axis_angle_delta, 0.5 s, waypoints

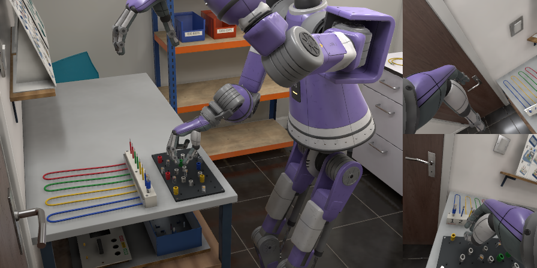R 409 15 88, 27 24 -93, 91 -37 17, 7, tips 16 37 122, 23 59 125, 6 59 124, -10 40 65. L 536 210 496, 0 0 -100, -100 0 0, 96, tips 15 12 123, 21 -106 124, 4 -106 125, -13 -107 122. Base. Camera 765 1156 773, -31 -84 -45, -94 35 -1

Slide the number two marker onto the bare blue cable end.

right position: -3.6 -6.0 -0.9; rotation: -0.21 0.14 0.97 32.6; gripper: 1.6; thumb: -0.1 -0.6 0.2; index: 0.0 0.3 0.1; middle: 0.0 0.4 0.1; ring: 0.0 0.0 0.1
left position: 0.0 -0.1 0.0
base: 0.0 0.0 0.0
